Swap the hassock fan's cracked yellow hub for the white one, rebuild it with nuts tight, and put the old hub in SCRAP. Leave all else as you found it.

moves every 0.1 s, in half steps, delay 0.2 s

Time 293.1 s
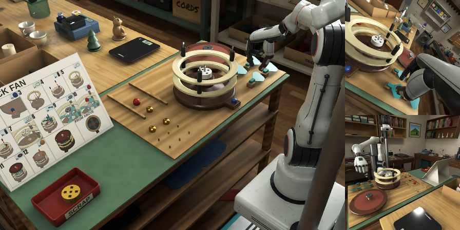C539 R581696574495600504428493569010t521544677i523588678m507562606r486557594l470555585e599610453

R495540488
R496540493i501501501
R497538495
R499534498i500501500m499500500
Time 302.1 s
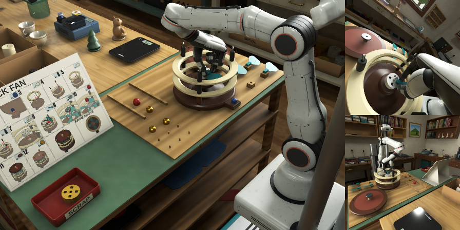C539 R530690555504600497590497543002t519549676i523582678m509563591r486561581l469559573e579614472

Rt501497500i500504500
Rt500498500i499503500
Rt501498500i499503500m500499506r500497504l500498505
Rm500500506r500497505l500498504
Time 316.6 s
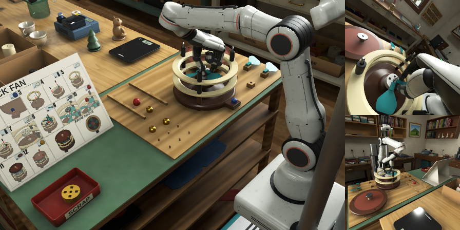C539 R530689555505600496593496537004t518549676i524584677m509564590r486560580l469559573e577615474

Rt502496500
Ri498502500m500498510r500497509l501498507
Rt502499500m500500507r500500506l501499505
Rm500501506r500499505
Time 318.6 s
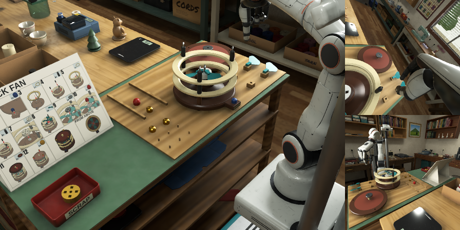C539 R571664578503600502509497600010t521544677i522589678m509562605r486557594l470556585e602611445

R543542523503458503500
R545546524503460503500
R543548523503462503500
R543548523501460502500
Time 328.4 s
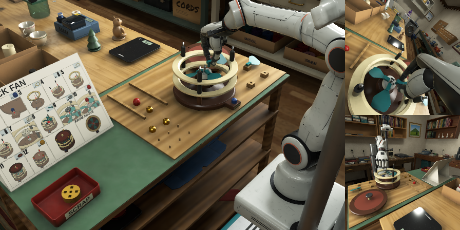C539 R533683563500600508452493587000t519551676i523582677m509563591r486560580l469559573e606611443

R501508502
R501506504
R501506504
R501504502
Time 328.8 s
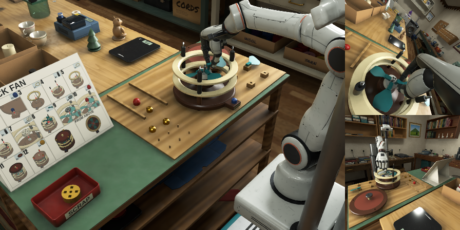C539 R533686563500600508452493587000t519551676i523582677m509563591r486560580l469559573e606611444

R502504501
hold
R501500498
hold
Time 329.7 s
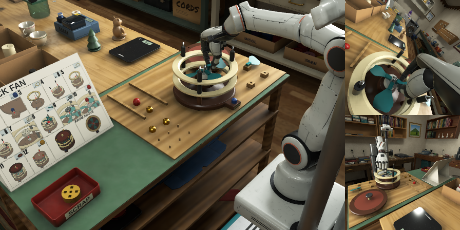C539 R533687564500600508452493588000t519551676i523582677m509563591r486560580l469559573e606611444

R502510499
R502508501
R500508500
hold
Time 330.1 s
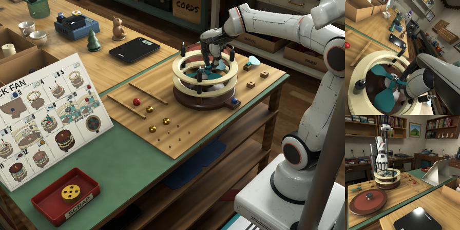C539 R533689564500600508452493588000t519551676i523582677m509563591r486560580l469559573e606611444

hold
hold
Rt500503499i501497499
Rt500499500i500499500
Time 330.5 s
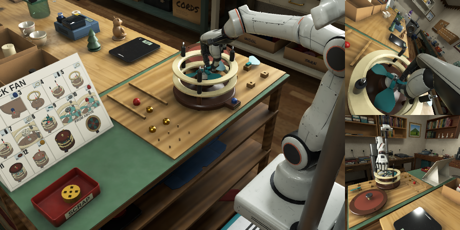C539 R533690564500600508452493588000t519551676i523582678m509563591r486560580l469559573e606611444

Ri500501500
Rt500498500i499502500
Rt500498500i499503500
Rt500497500i499503500
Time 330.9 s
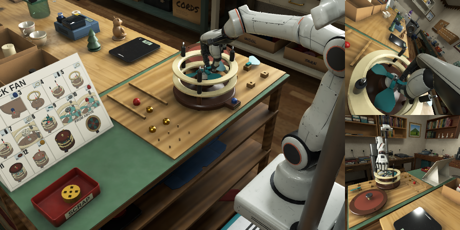C539 R533690564500600508452493588002t519550676i523584678m509563591r486560580l469559573e606611444

Ri500503500
Ri500501500
Rt502498500i500501500m500501505r500499502l500499502
R502498501t502498500i500501500m500500506r500497509l501497508
Rm500499505r500498509
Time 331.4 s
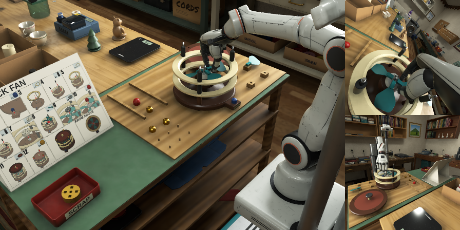C539 R533690564500600508452493588007t519547676i522587678m509563591r486560580l469559573e606611444

Ri500501500m499496507r500499505l500499504
R500484500m499498506r500500503l500500502
R502460501m500499505r500500503l500500502
R510440507i499500500m500500503l501499504
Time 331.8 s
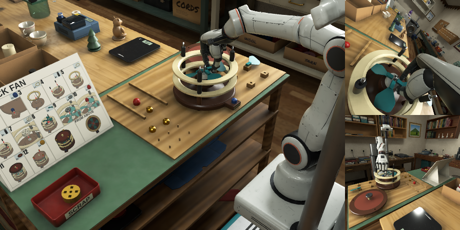C539 R533689564500600508452493588008t521545676i522588678m509560599r486558589l469556580e606611444

R525426520500496500500m500501503r500500503l501500503
R538420534499492502500
R550418544499490502500m500501502
R560428553498488499500m500501502r500500501
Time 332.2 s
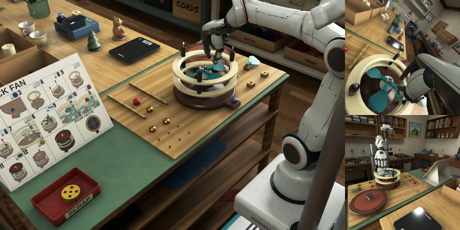C539 R536676567499600508450492586008t521545676i522589678m509561603r486557593l470555584e605611444

R568442559498488499500
R571472564498490499500
R576504568500492500500
R574534567500492500500
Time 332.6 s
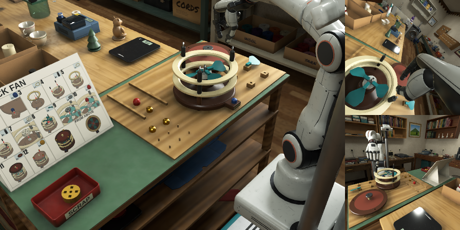C539 R550661579497600507443493582009t521545676i522589678m509562605r486557594l470556584e600610452

R570556562500490500500
R565568556500490500500i501500500m499500500
R561576555500488500500
R558578552500488500500
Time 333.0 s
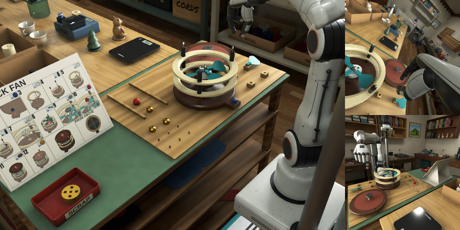C539 R565669593496600506437493577009t521545676i522589678m509562606r486557594l470556584e599610465

R556582550500490500500
R550574544500492500500
R540560534500492500500
R529540523502494501500
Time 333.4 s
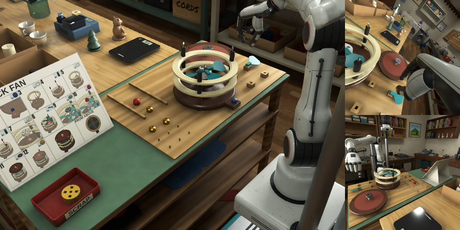C539 R578687604495600505430493571009t521545676i523589678m508562606r486557594l470556584e601613480

R516524511
R507510504
hold
hold
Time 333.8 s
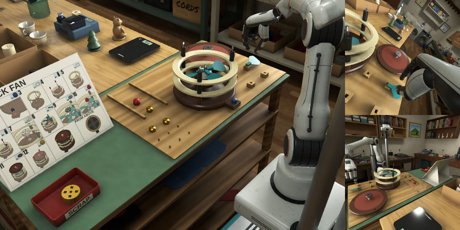C539 R583695609494600505427493568009t521545676i523589678m508562606r486557594l470556584e603615486

hold
hold
hold
R499498498
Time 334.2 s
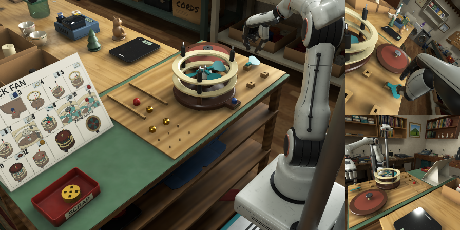C539 R583695609495600505428493569009t521545676i523589678m508562606r486557594l470556584e603615485

hold
Rm499500500
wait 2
R496510493500498500500
R491524489m499500500
R490536491500498500500i501500500
R492540491
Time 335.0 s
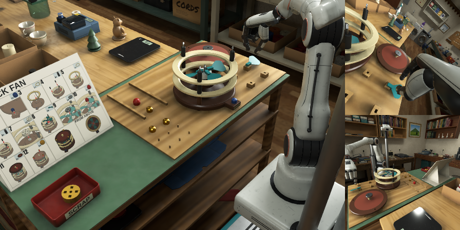C539 R582697608495600505427493568009t521545676i523589678m508562606r486557594l470556584e602615485

R495540494
R499536496i501500500
R501528498m499500500
R501522498
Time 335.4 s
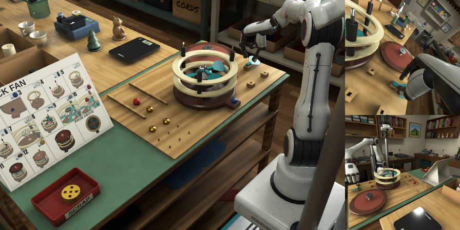C539 R581706607495600505427493568009t521545676i524588678m507562606r486557594l470556584e602616486

R501514498
R501506498
hold
hold
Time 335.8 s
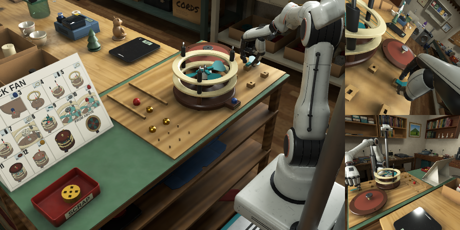C539 R581711607495600505427493568009t521545676i525588678m506562606r486557594l470556584e602616487

Rt501504500i501497500m499500500
Rt500509500i501491500
Rt501502500i501499500m499500499r500500499
Ri500501500m499500500r500499500
R500500500t501500500i499499499m500500499
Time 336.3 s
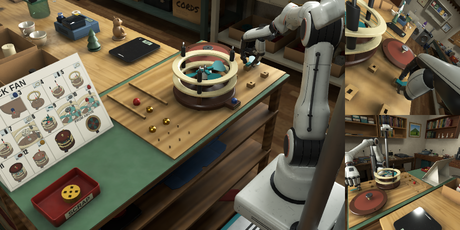C539 R581711607495600505427493568001t521550676i526584678m505562606r486557594l470556584e602616487

Rt500505499i499494499m501500497r500500498l500500498
Rt500507499i499493499m502499495r500500496l501500496
Rm502500495r500500496
Ri499495498m501500495r500500496l501501496
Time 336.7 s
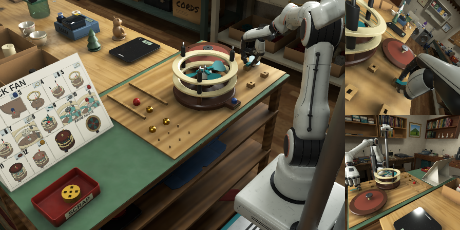C539 R581711607495600505427493568001t522550676i526582678m506562604r486557593l470556583e602616488

Rt500506498i499494498m501500496r500500496l501501496
Rm501500496r500500496
Rm501500496r500501496l500501497
Rm501500496r500501496l500501497
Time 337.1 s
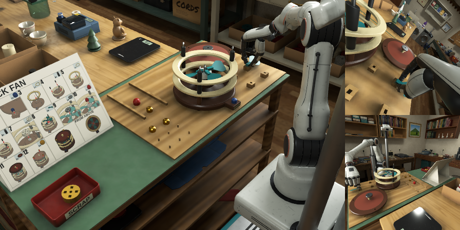C539 R581711607495600505427493568000t521550676i524582678m508562598r486557587l470557578e602616488

R501494498m501500496l500501497
R501484498m501500496r499501497
R501476498m500501497r499502498l500501498
R501474498
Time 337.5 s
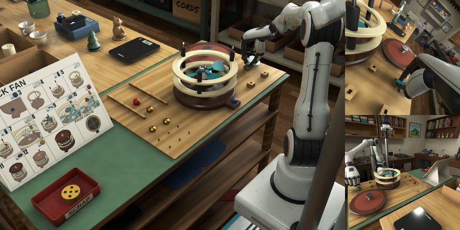C539 R581710607495600505427493568000t521550676i524582678m509562593r486557583l470558575e602616487

R497464497500498500500
R493448494500496500500t501506499i500494498r500502499
R478432483500486500500
R456424466501470498500
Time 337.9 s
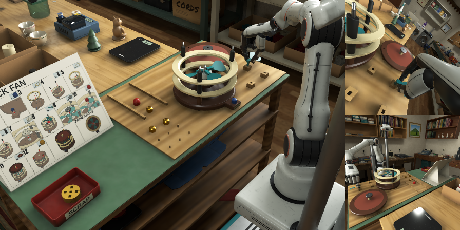C539 R581703607495600505426493567001t520551676i524582678m509563591r486559581l469559573e602615485

R438420455501460498500
R433422451500458500500
R427422450500454500500
R424430447498452499500
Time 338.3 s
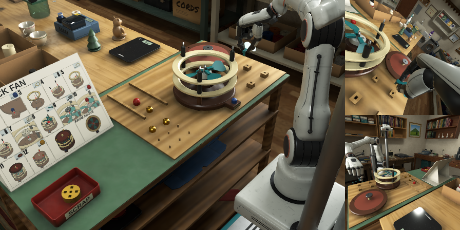C539 R570687599495600505413493548001t520550676i523581678m509563591r486560581l469559573e600614481

R417440443498452499500
R413452440498454499500
R410466436498454501500
R407480433499452502500
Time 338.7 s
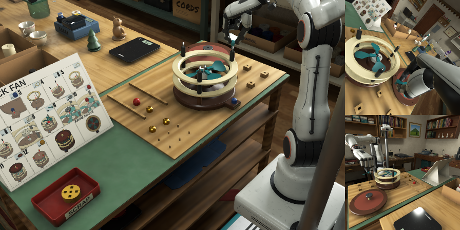C539 R553673588494600505401494515001t520550676i523581678m509563591r486560581l469559573e597614482

R408500436499452502500
R408516436498448501500
R424532447498450501500
R448546464499458502500t500506498
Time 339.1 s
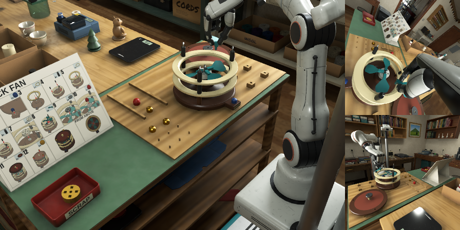C539 R533670574493600504402494479001t520550676i523581678m509563591r486560581l469559573e592615484

R473546480498472501500
R490534491498486501500
R497518497498492501500
R501506498
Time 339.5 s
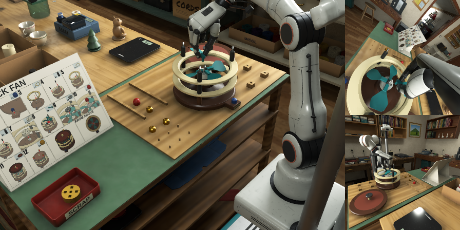C539 R523679567492600502411494454001t519550676i523581678m509563591r486560581l469559573e588617488

R501502498499500502500
hold
hold
hold
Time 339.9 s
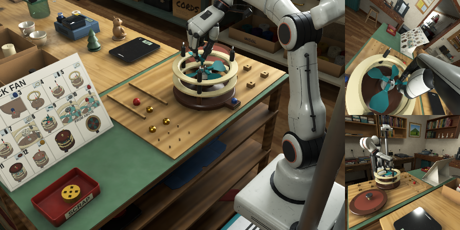C539 R523681567491600501412493452001t519550676i523581678m509563591r486560581l469559573e588617489

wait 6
R502498499
hold
R502498499
hold
hold
R505508497499500498500
R507516496499502496500
R506516495499502496500
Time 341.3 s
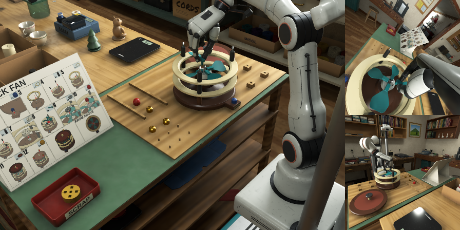C539 R524681567492600501412493452001t519550676i523581678m509563591r486560581l469559573e588617489

R503510497
R498508499
R498506499
R496506499
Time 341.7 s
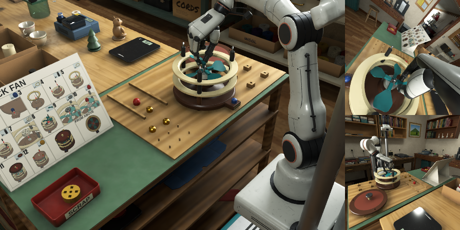C539 R524684567494600501412495453001t519550676i523581678m509563591r486560581l469559573e588617489

R498504499
R498504499
R501504498
hold
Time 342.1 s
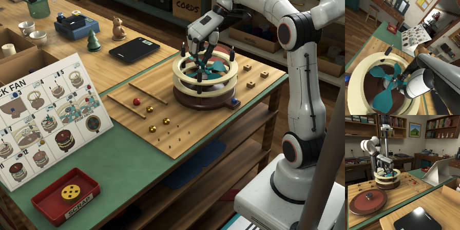C539 R524686567494600501412495453001t519550676i523581678m509563591r486560581l469559573e588617489

hold
hold
R502500499
R502504499
R502508499
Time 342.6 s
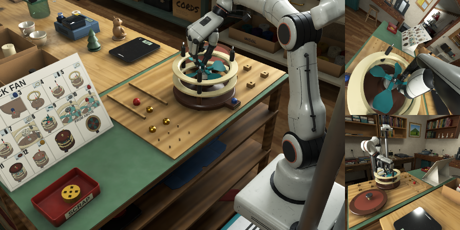C539 R524686567494600501412495453001t519550676i523581678m509563591r486560581l469559573e588617489

R502508499
R502508499
R501508498
R501506498
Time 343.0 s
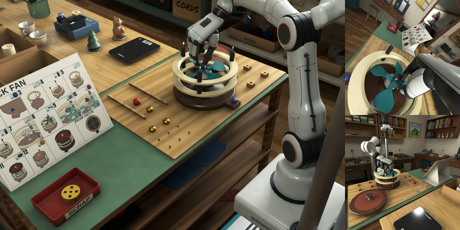C539 R524688567494600500412495453001t519550676i523581678m509563591r486560581l469559573e588617489

R502498499
hold
hold
hold
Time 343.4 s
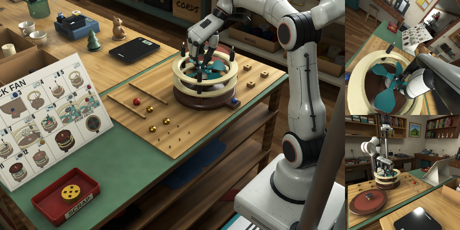C539 R524689567494600501412495453001t519550676i523581677m509563591r486560581l469559573e588617489

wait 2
Rt500505499i500495499
Rt500502500i500498500
R501498498t500499500i500501500
Rt500499500
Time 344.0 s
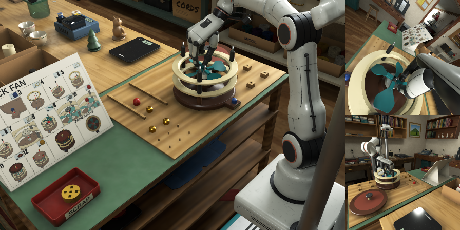C539 R524689567494600501412495453001t519550676i523581678m509563591r486560581l469559573e588617489

Rt500498500i500502500
Rt500498500i499503500
Rt500497500i499504500
Rt501497500m500499502r500499502l500499502
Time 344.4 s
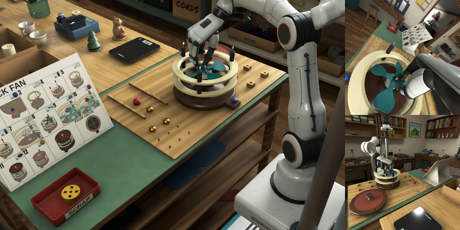C539 R524689567494600501412495453004t519548677i523583678m509563591r486560581l469559573e588617489

Rt502498500i500503500m500497505r500498506l500498505
Rm500496507r500498505
Rt502499500i500502500m500500509r500496506l501497505
Ri499501500m500501507r500497505l501497504
